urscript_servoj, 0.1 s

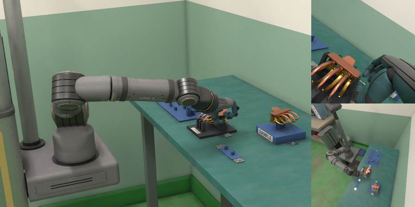R joints 106 59 87 103 -21 32 -31, 485 -220 838, 28 28 -92, 95 5 31, 10, tips 14 23 91, 14 56 91, 5 36 62. Torso joints 357. Base. Camera -163 -1524 1399, 30 90 -32, 94 -33 -5
servoj([1.8546, 1.0364, 1.5125, 1.8038, -0.3718, 0.5656, -0.5380])
rq_move(223)
set_thumb([0.014, 0.023, 0.091])
set_index([0.014, 0.056, 0.091])
set_middle([0.005, 0.036, 0.062])
set_torso([0.357])
set_base([0.000, 0.000, 0.0000])

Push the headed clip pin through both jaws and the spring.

servoj([1.8397, 1.0424, 1.5047, 1.7701, -0.3756, 0.5963, -0.5506])
rq_move(222)
set_thumb([0.014, 0.024, 0.090])
set_index([0.015, 0.056, 0.091])
set_base([0.000, 0.000, -0.0004])
